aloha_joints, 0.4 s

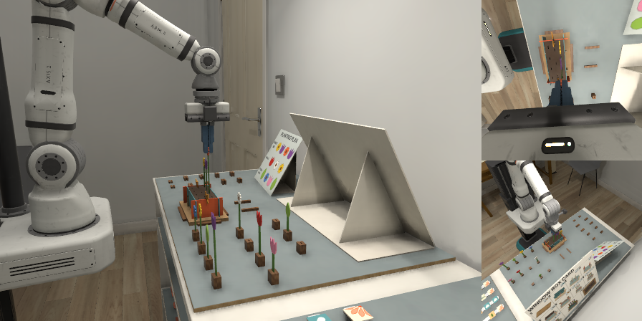R joints 8 0 122 0 59 -94, 426 -53 193, -1 0 -100, 100 -8 -1, 1. Torso joints 451. Camera 161 -956 359, 36 91 -21, 93 -37 -1
[0.143, 0.003, 2.127, -0.003, 1.022, -1.635, 0.01, 0.451]

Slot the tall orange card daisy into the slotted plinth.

[0.144, 0.019, 2.132, -0.001, 1.009, -1.637, 0.00, 0.451]
